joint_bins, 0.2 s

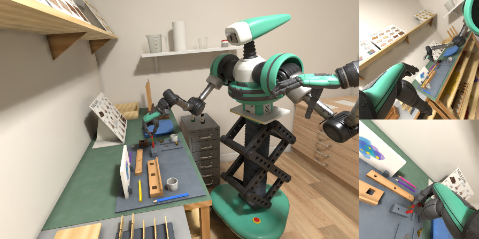R joints 51 4 -36 87 -13 -105 47, 596 -106 897, -3 -20 -98, 90 -43 7, 1, tips 15 39 123, 24 52 125, 6 57 126, -10 42 56, -21 39 53. L joints -4 49 69 109 123 -107 -40, 291 433 1109, 28 -40 -87, -49 72 -49, 96, tips 15 12 123, 21 -106 124, 4 -106 125, -13 -107 122, -28 -104 102. Torso joints 230. Base. Camera 865 849 1315, -39 -86 -34, -90 44 -8

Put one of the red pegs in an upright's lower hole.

109 142 138 166 117 130 150 0 128 128 128 128 128 128 128 128 128 128 128 128 128 128 128 128 128 128 128 128 128 128 255 128 128 128 128 128 128 128 128 128 128 128 128 128 128 128 128 128 128 128
